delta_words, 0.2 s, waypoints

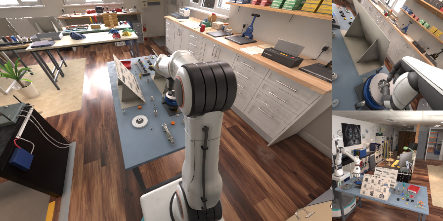R 58 538 714, 1 100 0, 61 -1 79, 8, tips 24 45 155, 25 87 157, 8 62 106, -14 57 94, -30 56 84. Base. Head -22 45. Camera 689, 0 71 71, 100 0 0

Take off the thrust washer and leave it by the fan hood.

R right 0 close 2t501501498i500495497m501499496r500500497l500500497 B500500500
